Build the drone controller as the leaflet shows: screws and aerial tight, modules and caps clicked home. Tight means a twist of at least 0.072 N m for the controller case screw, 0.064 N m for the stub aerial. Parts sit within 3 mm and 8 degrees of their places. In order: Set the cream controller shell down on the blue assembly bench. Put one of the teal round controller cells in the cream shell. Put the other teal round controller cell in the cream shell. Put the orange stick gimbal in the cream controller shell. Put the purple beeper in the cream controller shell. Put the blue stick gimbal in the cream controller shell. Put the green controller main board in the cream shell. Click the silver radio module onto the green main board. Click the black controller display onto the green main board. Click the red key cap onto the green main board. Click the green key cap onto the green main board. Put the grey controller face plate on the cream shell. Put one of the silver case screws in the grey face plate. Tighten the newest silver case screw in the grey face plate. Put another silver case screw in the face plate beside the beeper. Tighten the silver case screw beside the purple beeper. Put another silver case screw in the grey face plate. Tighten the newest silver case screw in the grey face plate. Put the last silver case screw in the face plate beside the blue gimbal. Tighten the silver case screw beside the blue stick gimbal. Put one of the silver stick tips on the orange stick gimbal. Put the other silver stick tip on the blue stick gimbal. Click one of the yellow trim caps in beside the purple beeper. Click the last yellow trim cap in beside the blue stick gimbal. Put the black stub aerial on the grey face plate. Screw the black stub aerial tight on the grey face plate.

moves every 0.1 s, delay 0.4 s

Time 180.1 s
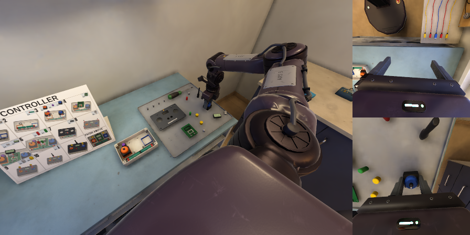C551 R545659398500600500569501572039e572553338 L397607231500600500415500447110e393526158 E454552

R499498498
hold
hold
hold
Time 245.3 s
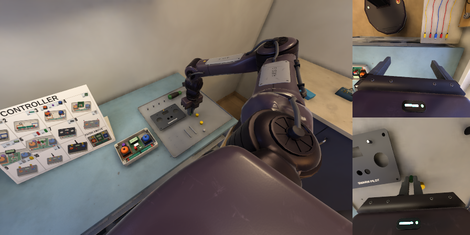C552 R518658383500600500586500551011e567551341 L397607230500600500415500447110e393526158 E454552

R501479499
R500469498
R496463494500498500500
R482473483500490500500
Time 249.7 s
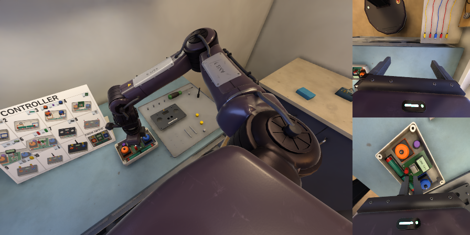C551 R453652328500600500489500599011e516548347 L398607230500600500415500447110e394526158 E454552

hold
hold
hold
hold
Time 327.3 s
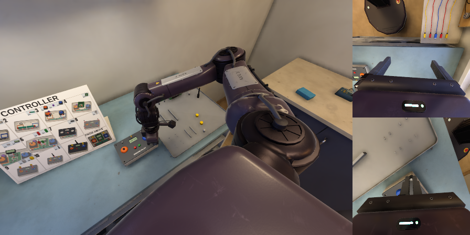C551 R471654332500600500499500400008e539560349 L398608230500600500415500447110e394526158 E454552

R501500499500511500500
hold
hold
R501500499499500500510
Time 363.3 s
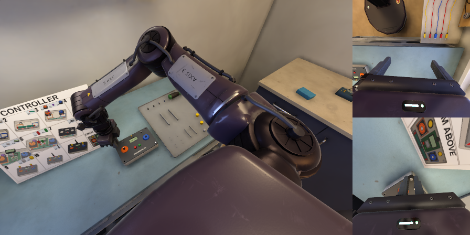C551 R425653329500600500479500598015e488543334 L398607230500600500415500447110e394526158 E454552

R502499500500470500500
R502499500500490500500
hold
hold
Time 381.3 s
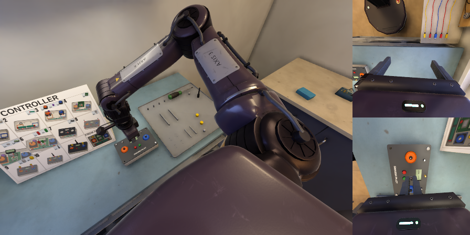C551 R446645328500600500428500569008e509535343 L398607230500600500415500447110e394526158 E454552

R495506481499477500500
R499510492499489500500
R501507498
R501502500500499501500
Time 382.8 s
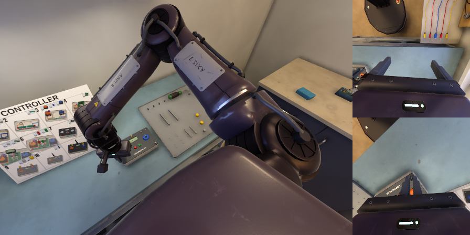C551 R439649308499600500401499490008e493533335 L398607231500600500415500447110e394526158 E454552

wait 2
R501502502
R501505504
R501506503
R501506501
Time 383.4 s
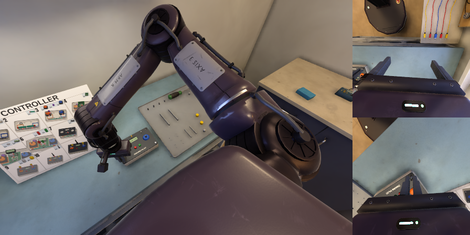C551 R439649308499600500401499490008e493533335 L398607231500600500415500447110e394526158 E454552

R501505500501500500500
hold
hold
R502501501
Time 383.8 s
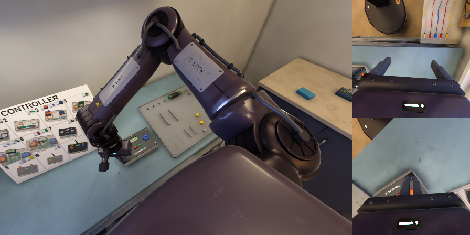C551 R439650309500600500401500490008e492534335 L398607231500600500415500447110e394526158 E454552

R502498500
hold
R501498500
hold
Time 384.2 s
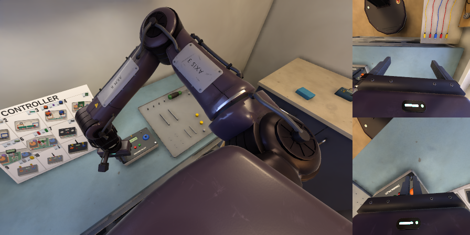C551 R439650310500600500401500490008e491534335 L397608231500600500415500447110e393526159 E454552

hold
hold
R501500501
R501502501
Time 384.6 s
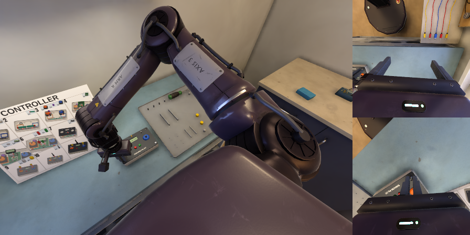C551 R439650309500600500401500490008e492534335 L398607231500600500415500447110e394526158 E454552

R502504500
hold
hold
hold
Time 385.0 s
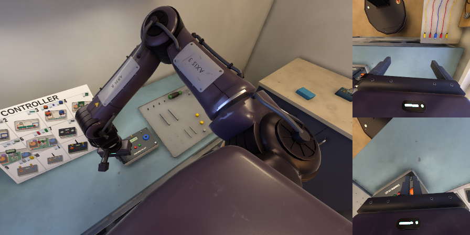C551 R439650310500600500401500490008e492534335 L398607231500600500415500447110e394526158 E454552

R502500499
R502498499
hold
hold
hold
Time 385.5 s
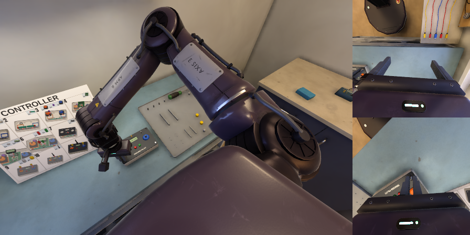C551 R439650310500600501401500490008e492534335 L398608231500600500415500447110e394526159 E454552

hold
hold
hold
R502502500
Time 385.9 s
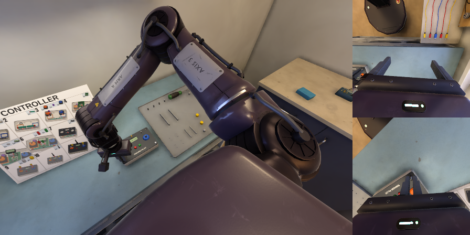C551 R439650309500600500401500490008e492534335 L398607231500600500415500447110e394526158 E454552

R502504500
hold
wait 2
R501500500
R501498500
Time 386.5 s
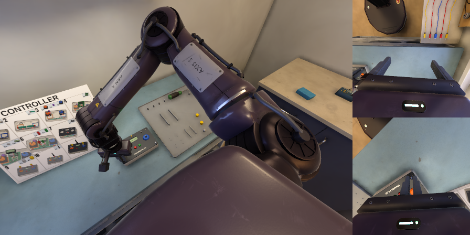C551 R439650309500600500401500490008e492534335 L398607231500600500415500447110e394526158 E454552

hold
hold
hold
R500499499
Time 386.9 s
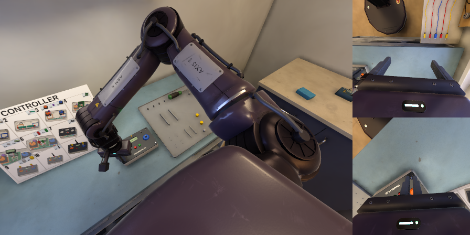C551 R439650309500600500401500490008e492534335 L398608231500600500415500447110e394526159 E454552

hold
R501500500
R502502500
R502504500
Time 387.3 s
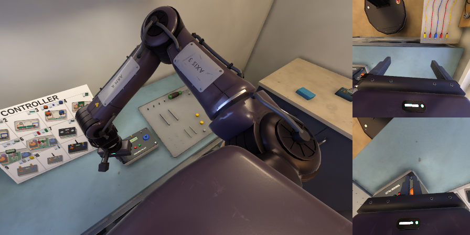C551 R439650309500600500401500490008e492534335 L398607231500600500415500447110e394526158 E454552

R501503500
hold
hold
R501500500
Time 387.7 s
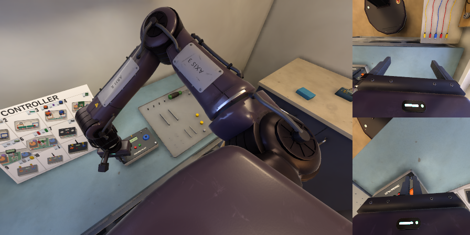C551 R439650309500600500401500490008e492534335 L398607231500600500415500447110e394526158 E454552

R501498500
hold
R502498500
hold
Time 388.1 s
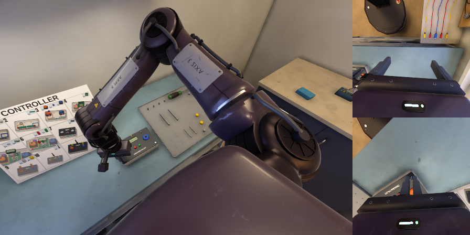C551 R439650309500600500401500490008e491535335 L398608231500600500415500447110e394526159 E454552

R502499501
hold
hold
R501502500
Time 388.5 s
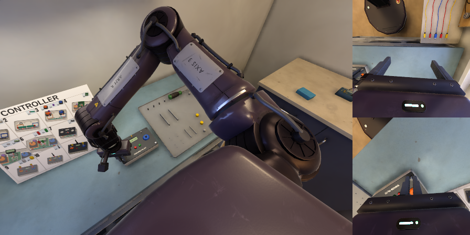C551 R439650309500600500401500490008e492534335 L398607231500600500415500447110e394526158 E454552

R501504500
R502503500
hold
hold
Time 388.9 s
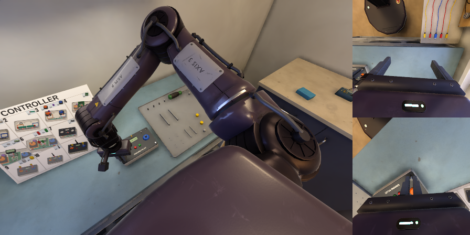C551 R439650310500600500401500490008e492534335 L398607231500600500415500447110e394526158 E454552

R502500500
R502498500
hold
hold
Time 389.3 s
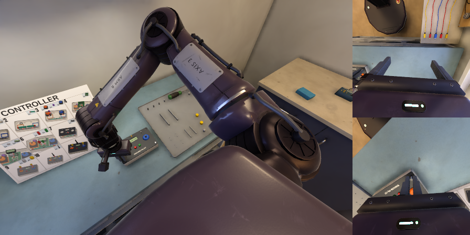C551 R439650310500600501401500490008e492535335 L398608231500600500415500447110e394526159 E454552

hold
R503499500
hold
hold
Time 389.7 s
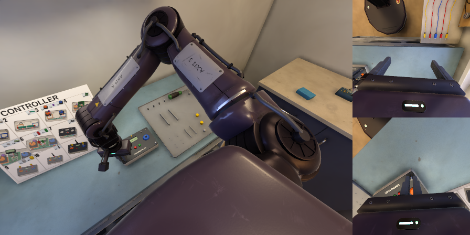C551 R439650310500600500401500490008e492534335 L398607231500600500415500447110e394526158 E454552

R501502500
R501504500
R501503500
hold
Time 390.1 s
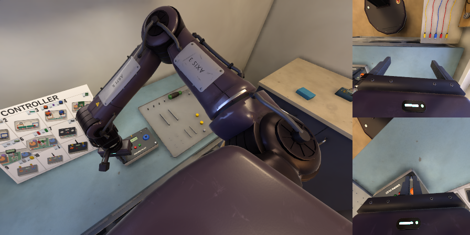C551 R439650310500600500401500490008e493534335 L398607231500600500415500447110e394526158 E454552

hold
R501500500
R501498500
hold
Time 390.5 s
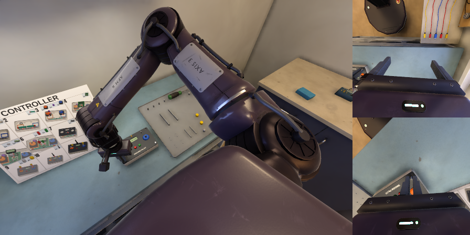C551 R439651310500600501401500490008e492535335 L398607231500600500415500447110e394526159 E454552

hold
hold
R501499501
hold
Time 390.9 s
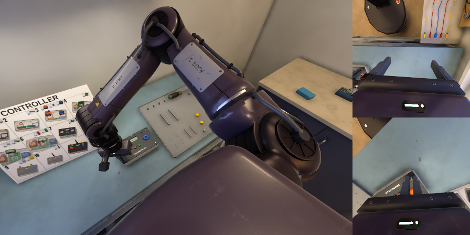C551 R439650310500600500401500490008e493534335 L398608231500600500415500447110e394526158 E454552

hold
R501502500
R501504500
hold
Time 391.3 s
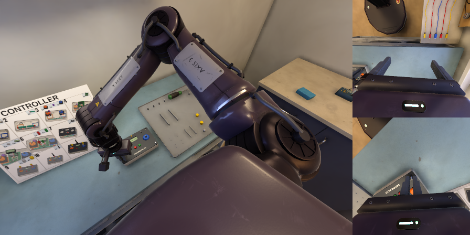C551 R439650310500600500401500490008e493534335 L398607231500600500415500447110e394526158 E454552

hold
hold
R501500500
R501498500
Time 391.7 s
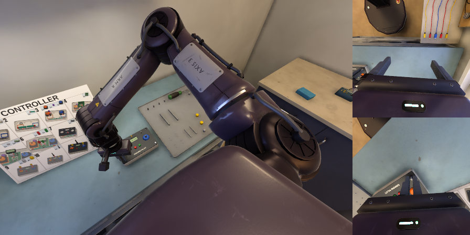C551 R439651310500600500401500490008e492535335 L398607231500600500415500447110e394526159 E454552

hold
R502498499
R503499497
R503499497
R503499498
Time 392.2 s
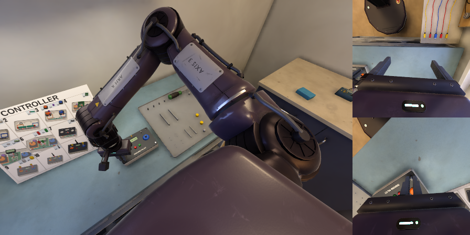C551 R439650310500600500401500490008e492534335 L398608231500600500415500447110e394526158 E454552

R502500499
R501502500
R501504500
R501503500
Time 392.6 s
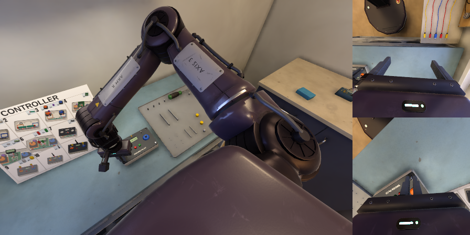C551 R439650309500600500401500490008e492534335 L398607231500600500415500447110e394526158 E454552

hold
hold
R501500500
R501498500
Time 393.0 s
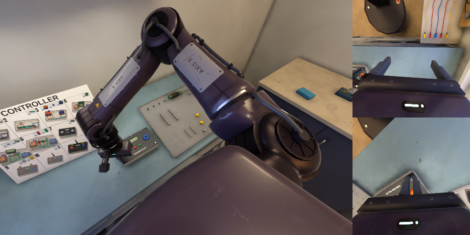C551 R439651309500600500401500490008e492535335 L398607231500600500415500447110e394526158 E454552

hold
hold
R500499501
R498499502
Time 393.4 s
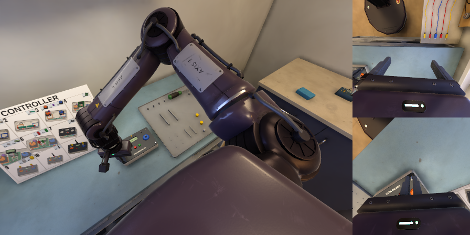C551 R439650309500600500401500490008e492535335 L398608231500600500415500447110e394526159 E454552

hold
hold
R501502500
R501504500
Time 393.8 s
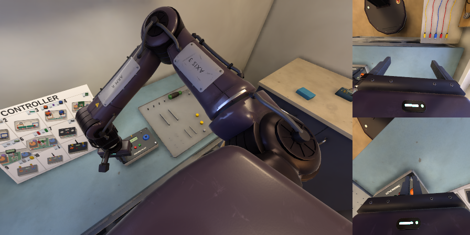C551 R439650309500600500401500490008e492534335 L398607231500600500415500447110e394526158 E454552

hold
hold
hold
R502500500
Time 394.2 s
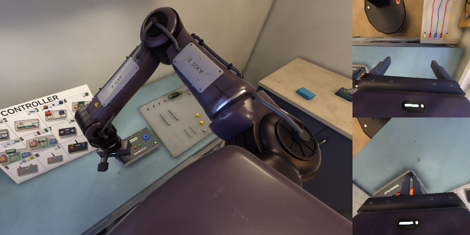C551 R438650309500600500401500490008e492535335 L398607231500600500415500447110e394526158 E454552

R502498500
hold
hold
R502499498
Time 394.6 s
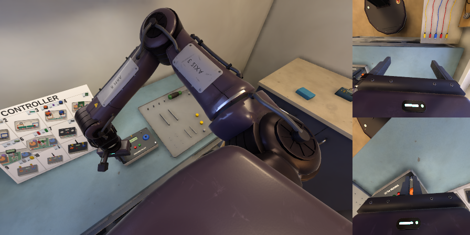C551 R438651310500600500401500490008e492535335 L398608231500600500415500447110e394526159 E454552

R503499497
R503499498
hold
R501502500
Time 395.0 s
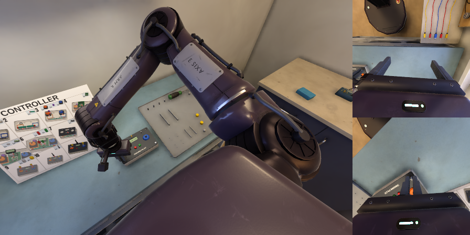C551 R439650309500600500401500490008e492534335 L398607231500600500415500447110e394526158 E454552

R501504500
R502503500
hold
hold
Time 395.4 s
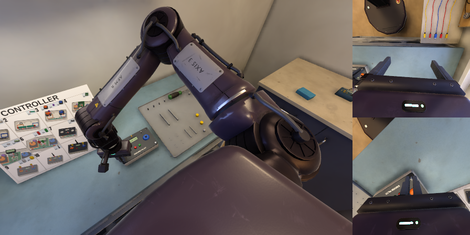C551 R439650309500600500401500490008e492534335 L398607231500600500415500447110e394526158 E454552

R502500500
R502498500
hold
R501498500
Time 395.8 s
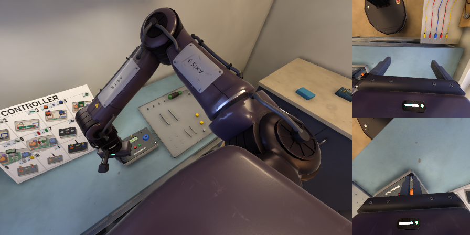C551 R439651309500600501401500490008e492535335 L398608231500600500415500447110e394526159 E454552

R502499501
R503499502
hold
R502500501
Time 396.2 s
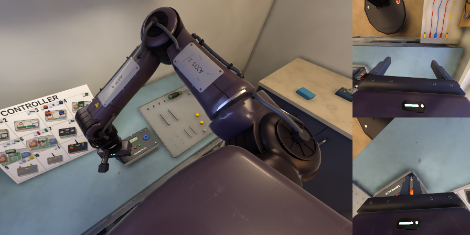C551 R439650309500600500401500490008e492534335 L398607231500600500415500447110e394526158 E454552

R502502500
R501504500
R501503500
hold
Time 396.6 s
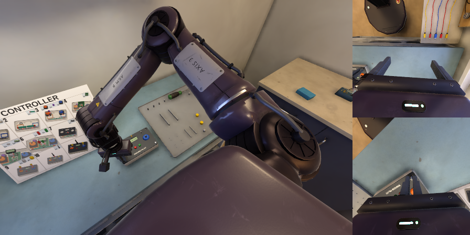C551 R440650309500600500401500490008e493534335 L398607231500600500415500447110e394526158 E454552

hold
R501500500
R501498500
R501497500
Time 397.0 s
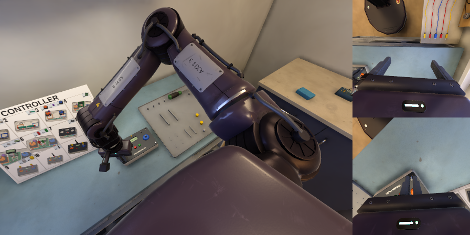C551 R439651310500600501401500490008e492535336 L398607231500600500415500447110e394526159 E454552

hold
R501499497
R500499496
R500499497
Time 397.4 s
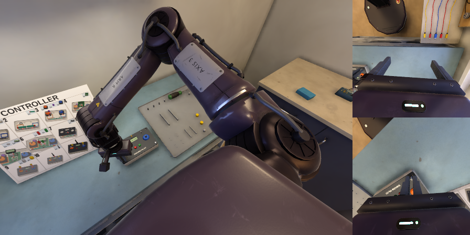C551 R440650309500600500401500490008e493534335 L398608231500600500415500447110e394526158 E454552

R500500499
R501502500
R502503500
R502503500
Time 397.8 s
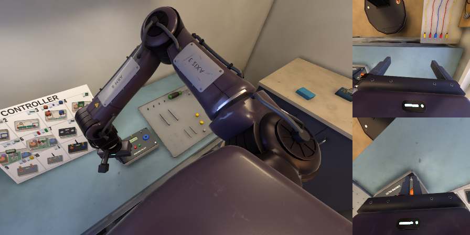C551 R439650308500600500401500490008e492534335 L398607231500600500415500447110e394526158 E454552

R502503500
R501502500
hold
hold
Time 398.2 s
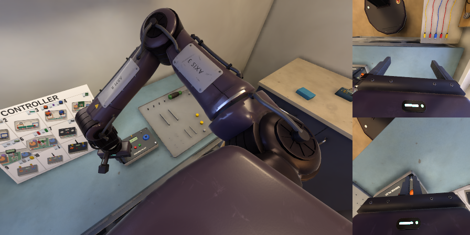C551 R439651308500600500401500490008e492535335 L398607231500600500415500447110e394526158 E454552

hold
R502502500
R502505500500505500500
R501503500500525500500
R501501499500546500500
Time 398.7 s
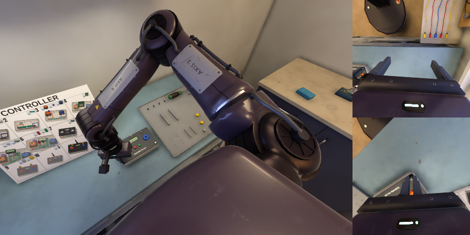C551 R439652308500600500401500490008e492536335 L398607231500600500415500447110e394526158 E454552

R501501499500556500500e504516506
R501501500499558501500
R501501500500558501500
R501501500500558500500
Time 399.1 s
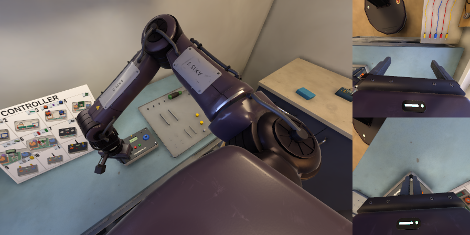C551 R439653308500600501401500516008e492538336 L398607231500600500415500447110e394526158 E454552

R501501500500558500500
R501501500500559501500e504515503 Le500499502
R501501500500559501500
R501501500500558500500
